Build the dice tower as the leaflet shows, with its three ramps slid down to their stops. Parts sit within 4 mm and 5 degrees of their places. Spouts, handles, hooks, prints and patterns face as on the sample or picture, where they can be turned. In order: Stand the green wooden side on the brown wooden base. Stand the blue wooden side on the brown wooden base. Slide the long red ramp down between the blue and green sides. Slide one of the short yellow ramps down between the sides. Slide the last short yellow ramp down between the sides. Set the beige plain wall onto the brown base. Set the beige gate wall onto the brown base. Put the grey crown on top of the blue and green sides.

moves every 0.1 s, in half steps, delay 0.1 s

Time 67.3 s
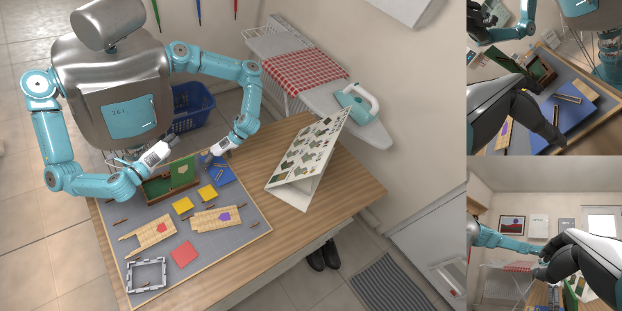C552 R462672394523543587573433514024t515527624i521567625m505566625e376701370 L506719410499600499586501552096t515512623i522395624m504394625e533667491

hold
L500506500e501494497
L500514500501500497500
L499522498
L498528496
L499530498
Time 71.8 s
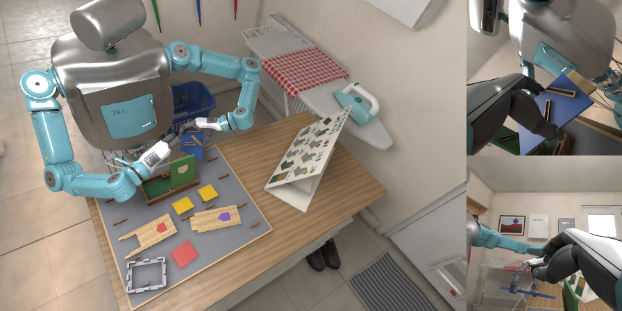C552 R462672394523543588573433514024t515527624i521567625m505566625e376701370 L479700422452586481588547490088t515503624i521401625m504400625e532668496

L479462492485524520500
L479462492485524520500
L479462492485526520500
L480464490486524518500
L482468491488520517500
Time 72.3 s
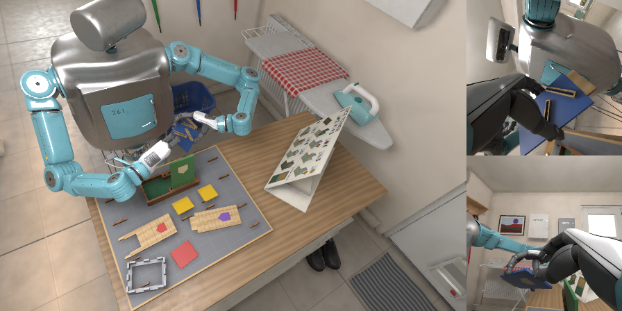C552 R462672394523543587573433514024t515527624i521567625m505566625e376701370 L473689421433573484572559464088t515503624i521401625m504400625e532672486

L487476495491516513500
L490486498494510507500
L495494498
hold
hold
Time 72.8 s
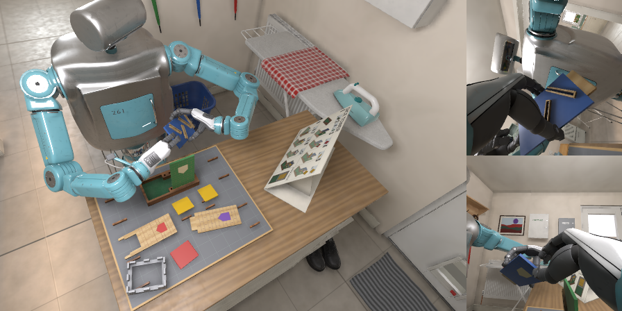C552 R462672394523543587573433514024t515527624i521567625m505566625e376701370 L470684420426566487564562454088t515503624i521401625m504400625e531675479

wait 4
R500502504
R501506511502502499500
R503510521
R503512525502502499500
R506510526
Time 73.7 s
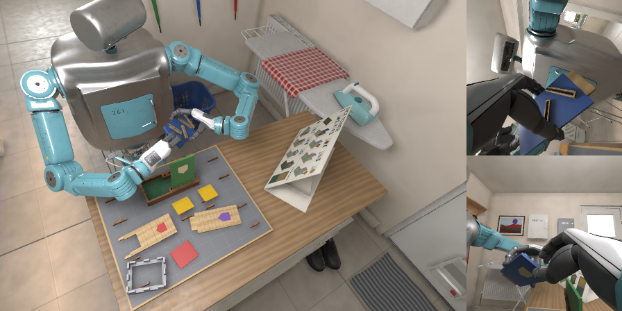C552 R462673396524542588573433513024t515527624i521567625m505566625e375703371 L470684420426566487564562454088t515503624i521401625m504400625e531675479

R506510522
R505508515
R502504510
hold
hold
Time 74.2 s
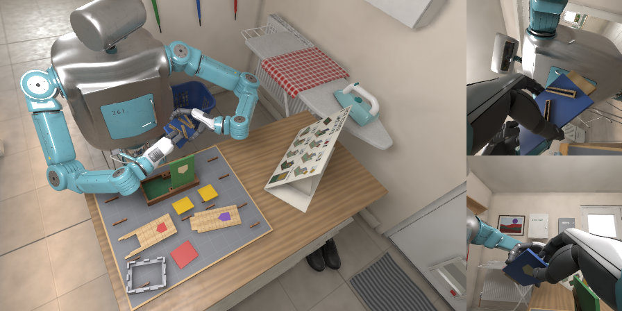C552 R463675401524542588573433512024t515527624i521567625m505566625e375705373 L470684420426566487564562454088t515503624i521401625m504400625e531675479

Lt499491501
hold
Rt500503500i500498500m500497500
Rt500505500i500496500m500495500
Ri500496500m500495500
Rt500504500i500495500m499495500
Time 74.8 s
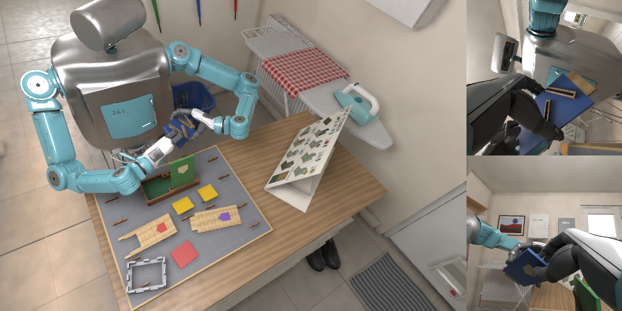C552 R463675401524542588573433512018t515530624i521564625m505563626e375705373 L470684420426566487564562454088t514504624i521401625m504400625e531675479

Rt500504500i500495500m499495500
Rt500504500i500495500m500495500
Rt500504500i500495500m500494500
Rt500504500i500495500m500494500
Rt500504500i500495500m500494500
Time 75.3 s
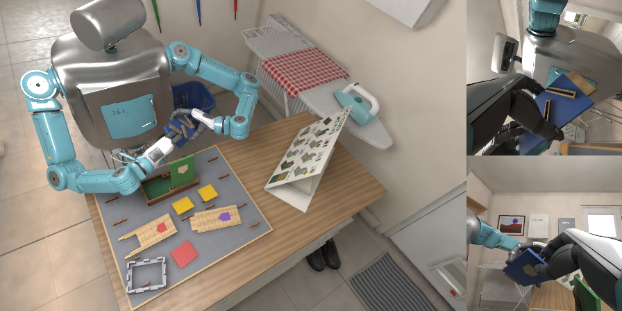C552 R463675401524542588573433512006t515536624i521557625m504555626e375705373 L470684420426566487564562454088t514504624i521401625m504400625e531675479

Rt499500500i500495500m500499499
Rt500506498i500497499m500497498
Rt501517494i499492496m501494496
Rt503527489i498486493m501490496
Rt503529487i498484492m501489495 Lt501491502
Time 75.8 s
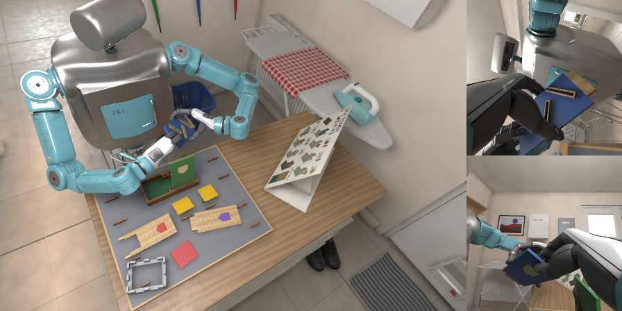C552 R463675401524542588573433512001t515537624i521553625m504554626e375705373 L470684420426566487564562454088t514504624i521401625m504400625e531675479

hold
Ri501483492m501488494
hold
hold
Ri495485493m499489494 Lt501495501i500503501m500501500
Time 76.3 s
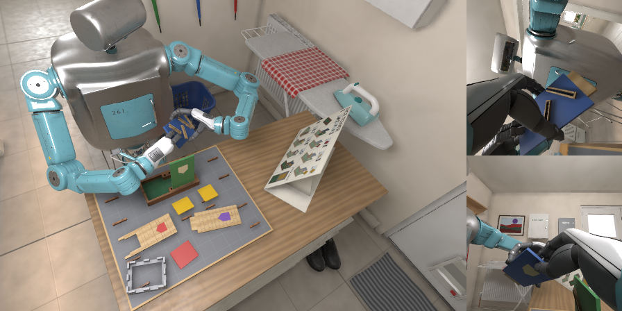C552 R463675401524542588573433512000t517537624i526552625m506553626e375705373 L470684420426566487564562454088t514504625i522401625m504400625e531675479

Lt501500500i499500500m500501500
Lt501501500i500499500m500499500
Lt500502500i500498500m500498500
Ri503483492m501490495 Lt500503500i500496500m500497500
Lt500506499i500495499m500494500
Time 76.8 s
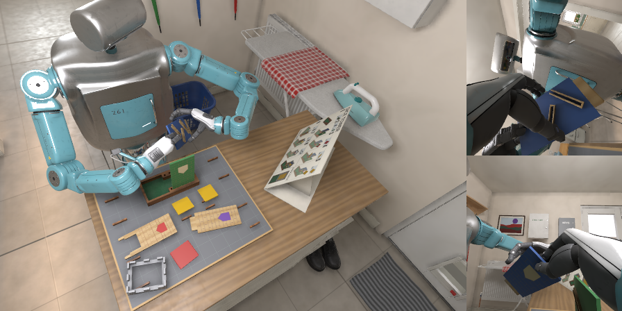C552 R463675401524542588573433512000t515538624i516554625m504552625e375705373 L470684420426566487564562454092t515506625i521399625m504399625e531675479

Lt500505499i500496499
hold
hold
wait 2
L503498501
L507494501
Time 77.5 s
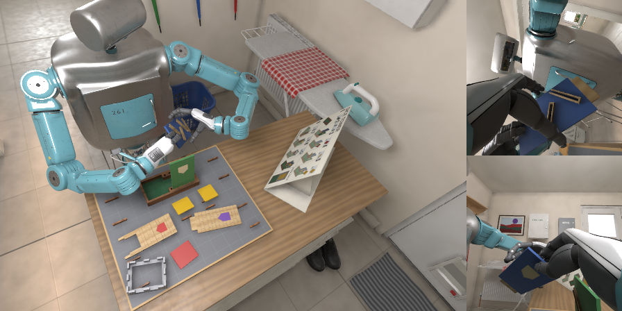C552 R463675401524542588573433512000t516538624i522553625m505553626e375705373 L470684420426566487564562454096t515512623i521395624m504394625e531675479

L512488501
R498498501499500503500 L520486500501500502500
R496494500499502507500 L528484498502496504500
R491488500495506513500 L537490489503490507500e503492507
R487482500492510521500 L544502477509484514500e501498506
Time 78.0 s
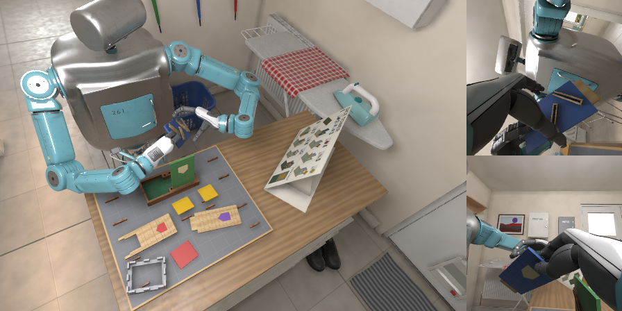C552 R463675401524543587575434512000t516538624i522553625m505553626e374704372 L474681419426566487564563455096t515512623i521395624m504394625e531674480

R484478499489512527500 L548512466510478517500e495514503
R482474500488514530500 L550518461514474520500e488532499
R480474500488514532500 L551520458514472520500e485544496
R479474499488514532500 L553522457515472522500e483546492
R481474498488514532500i498484493m500489494 L552522456515472522500e481544489
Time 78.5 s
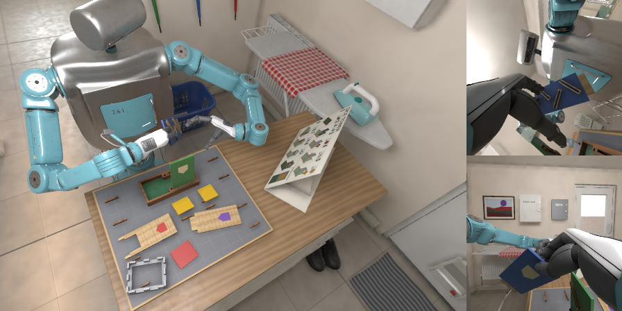C552 R458670401521557580589456508000t516538624i522553625m505553626e368694362 L487683410420555477560576475096t515512623i521395624m504394625e529679480

R482472500488514532500 L548520456514472520500e478544486
R485476501488516530500 L542520454514472520500e474544483
R487480500487518528500 L536520450513472523500e473542480
R493488499485520525500 L532522445515472522500e472542478
R500496500483522521500 L526522443514472520500e469540477
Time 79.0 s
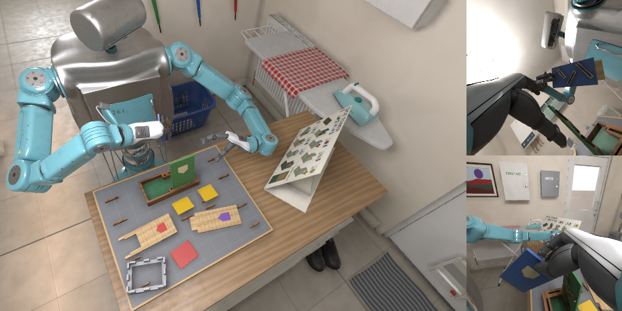C552 R454664401513570570599483498000t516538624i526552625m503553626e366678354 L499688397418542462546589499096t515512623i521395624m504394625e523691476

R505504502482524517500 L524520442514470520500e467540476
R510508502482528513500 L524520442514470520500e467536476
R511510504482528513500 L523520445514472520500e468532475
R512510503482528513500 L522518448511474519500e470528479
R512510503480528514500 L518514458509478515500e476522482
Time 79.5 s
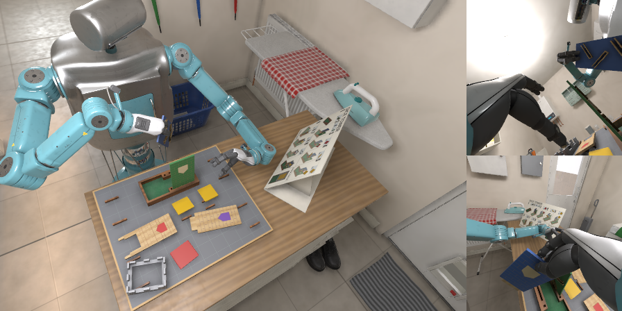C552 R455665400516583554597497476000t516538624i526552625m503553626e369666351 L506693382422533447525594521096t515512623i521395624m504394625e515700469

R512510503479528512500 L512510470507484510500e481514489
R512510503479530512500 L508506483505492506500e489508492
R512510503482530513500t504528487i494484492 Le496504497
R514510502482528513500
R514510502480528514500
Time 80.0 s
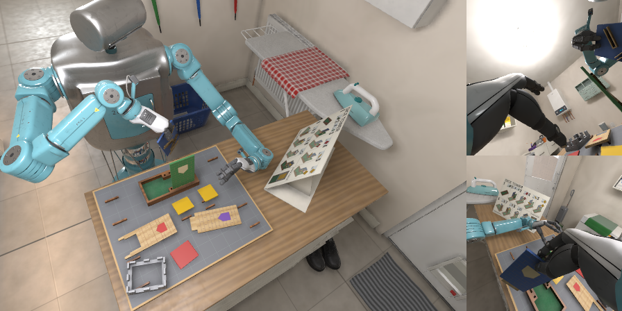C552 R459669400517593533587501451000t516538624i525552625m503553626e378654352 L509696374426529440513595529096t515512623i521395624m504394625e511704466

R512510503480528514500e546442523
R512510503479528512500e541432525
R512510503479528512500e540432530
R514512502480528514500e545432539
R514512502482528513500e544436541
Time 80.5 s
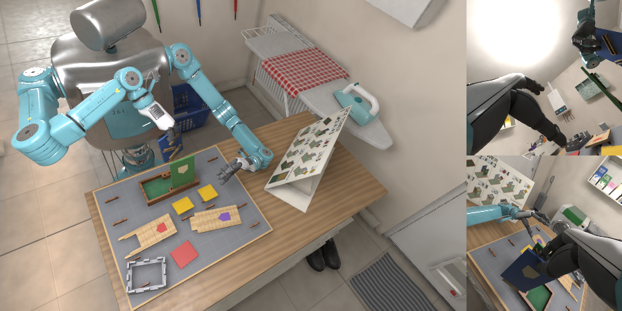C552 R462672400511599511572500430000t516538624i523553625m503553626e390639358 L509696374426529440514595529096t515512623i521395624m504394625e511704466

R512514503483526510500e538444544
R510516502486520509500e531458538
R506520499490512507500e521476526
R504518500495506504500e510480517
R501516502i496483491m502488493e502484510
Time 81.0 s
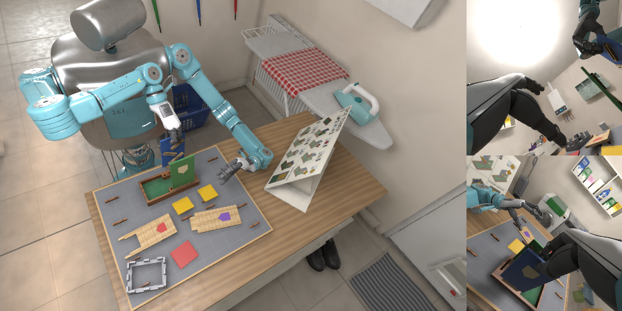C552 R465676399503600496556495417000t516538624i523553625m503553626e399626368 L509696375426529440514595529096t515512623i521395624m504394625e511704466

R500508500
R500502500500500500500
hold
R500500500
hold
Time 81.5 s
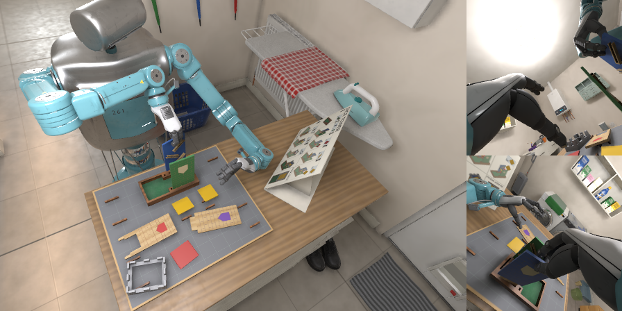C552 R465678400502600495555495417000t516537624i527550624m506554626e400624370 L509696374426529440514595529096t515512623i521395624m504394625e511704466

hold
Rt505529487i493484492
hold
hold
R500500500500504500500t506528487i499484492m499489494
R500502500500508500500
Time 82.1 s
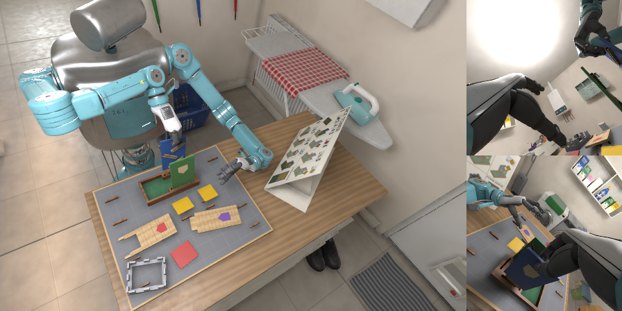C552 R465678400502600495555495417000t517538624i519553625m506551625e400624370 L509696374426529440514595529096t515512623i521395624m504394625e511704466

R500502500498512501500t504528487i502485493m499492496
R499502498498516501500e508482516
R499502498498518501500e509472524
R499502498498518501500t499528487i497482491
R499502498498514501500
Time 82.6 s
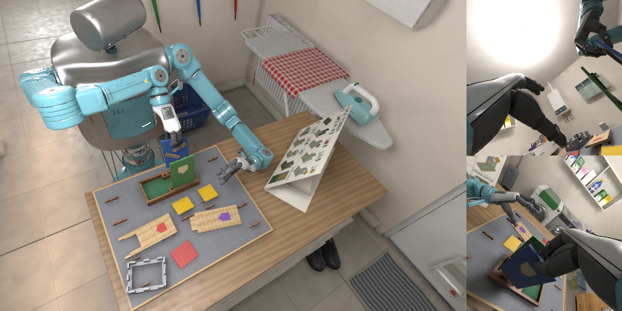C552 R465679399501600494545495411000t521538624i524553625m505551625e402621373 L509696374426529440514595529096t515512623i521395624m504394625e511704466

R500504500498508501500
R500502500500504500500
hold
hold
Rt498527487i500483492
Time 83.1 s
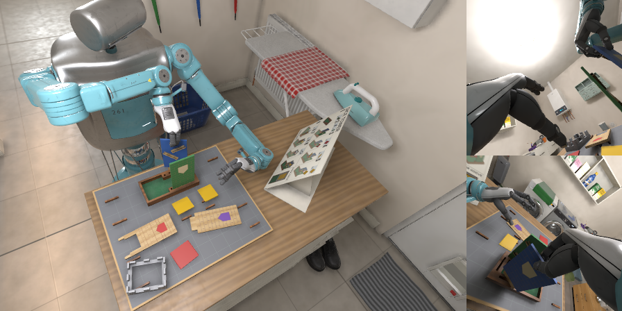C552 R465679399500600494538494408000t520538624i519554625m505549624e404621375 L509696375426529440514595529096t515512623i521395624m504394625e511704466

hold
hold
hold
Rt497527487
hold
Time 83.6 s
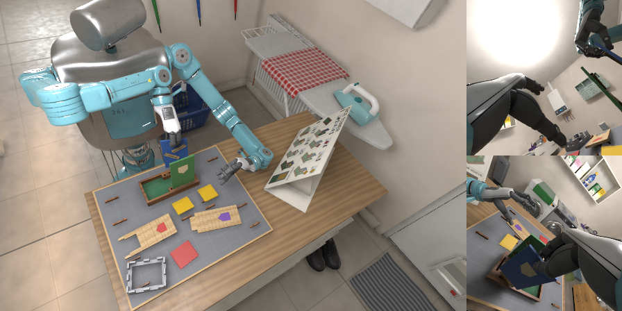C552 R465679399500600494538494408000t520538624i523554625m505551625e404621375 L509696374426529440514595529096t515512623i521395624m504394625e511704466

hold
hold
hold
R500498500500498500500t496527487
R500498500500496500500
R500500500498490501500
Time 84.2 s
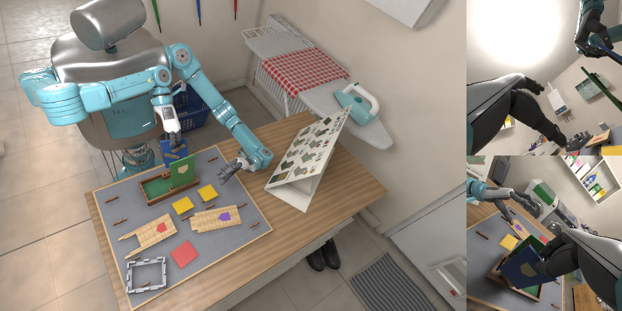C552 R465679399500600494539494408000t519538624i523553625m505551625e403621375 L509696374426529440514595529096t515512623i521395624m504394625e511704466

R500500500498486501500
R500500500498482501500
R498500501498480501500
R499498498498480501500
R499498498499480503500
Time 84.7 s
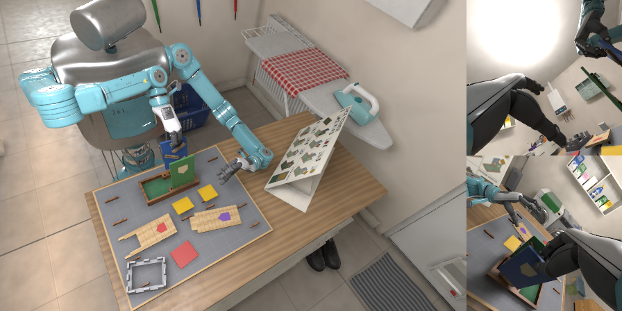C552 R464679399500600492553493415000t519538624i523553625m505552625e401621373 L509696374426529440514595529096t515512623i521395624m504394625e511704466

R500500500499482503500e489494494
R500500500498484501500
R500498500500488500500t495527487
R500500500500492500500
R500500500
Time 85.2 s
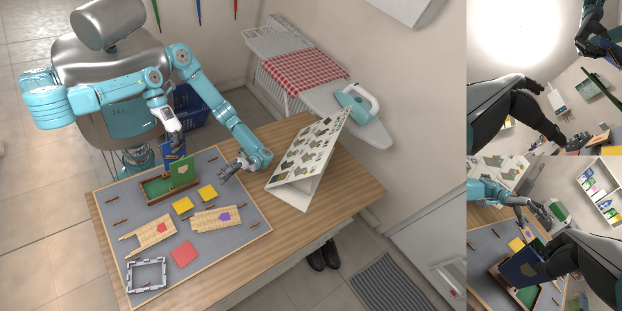C552 R464679399500600491564493424000t518538624i523553625m505552626e398620370 L509696374426529440514595529096t515512623i521395624m504394625e511704466

hold
hold
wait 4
R498500501500502500500
R498500501498504501500
R501502502498508501500
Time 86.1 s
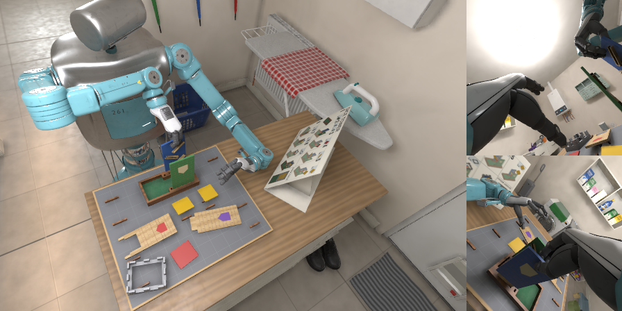C552 R464679399500600491564493424000t518538624i523553625m505553626e398620370 L509696374426529440514595529096t515512623i521395624m504394625e511704466

R501502502498512501500
R501502502496512502500
R501502502496510500500
R499504503497506499500
R500506500500504500500
